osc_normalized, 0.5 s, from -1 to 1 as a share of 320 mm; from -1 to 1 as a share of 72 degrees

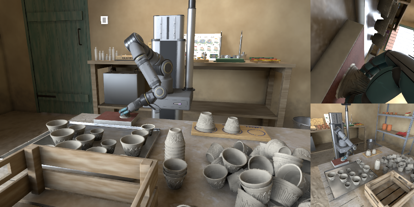R 368 -137 52, -43 -73 -53, 87 -50 -2, 39, tips 12 12 104, 16 65 106, 3 61 105. Base. Camera 1384 247 379, -95 -21 -25, -22 98 0

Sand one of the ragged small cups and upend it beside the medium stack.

[-0.042, -0.193, 0.008, 0.000, 0.000, 0.000, 0.41, 0.000, 0.000, 0.000, 0.000, 0.000, 0.000, 0.000, 0.000, 0.000, 0.000, 0.000, 0.000]
